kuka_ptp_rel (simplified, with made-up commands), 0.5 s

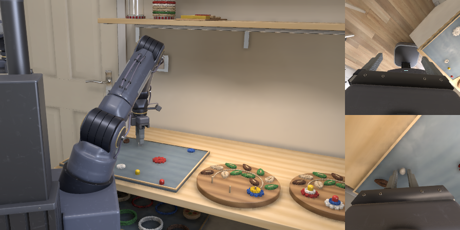R joints 24 40 8 87 -31 51 76, 502 -372 34, 0 0 -100, -97 -25 0, 27. L joints -31 19 -7 88 -16 81 28, 432 112 291, 0 0 -100, 0 -100 0, 110. Torso joints 492. Base. Camera -940 -178 582, 93 -22 -28, -23 -97 2

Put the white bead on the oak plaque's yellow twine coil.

R: PTP_REL {A1 0.17, A2 0.94, A3 -0.28, A4 -0.15, A5 -0.15, A6 -0.78, A7 -0.02}
R: GRIP(11.6)
